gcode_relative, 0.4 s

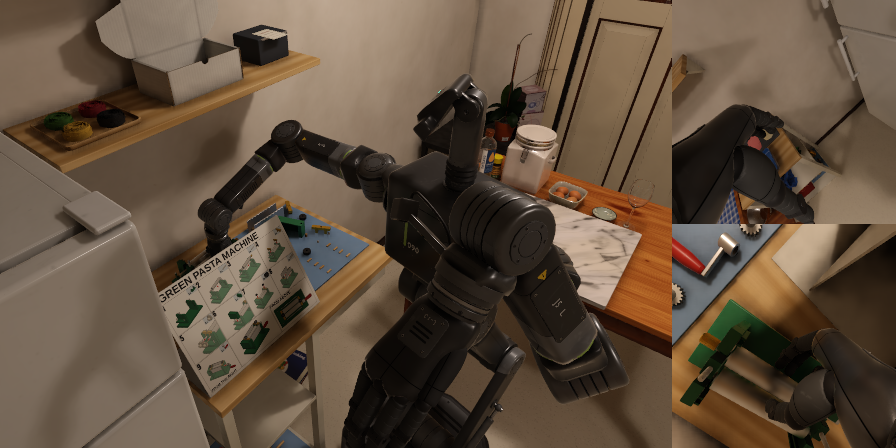R 329 -607 102, 19 -71 -68, -24 63 -73, 38, tips 15 20 124, 24 73 125, 7 73 125, -10 41 63, -22 39 58. L 515 322 621, 0 0 -100, -100 0 0, 96, tips 15 12 123, 21 -106 124, 4 -106 125, -13 -107 122, -28 -104 102. Base. Camera 746 514 1090, -50 -62 -61, -77 63 -2

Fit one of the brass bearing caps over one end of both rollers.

T1 G91 G1 X-35.2 Y6.4 Z50.3 A0.0 B0.0 C0.0 S37.3
T1 M100 (ring) 0.1 -0.4 2.4
T1 M100 (little) -0.4 0.5 0.9
T2 G91 G1 X0.4 Y-0.2 Z-0.1
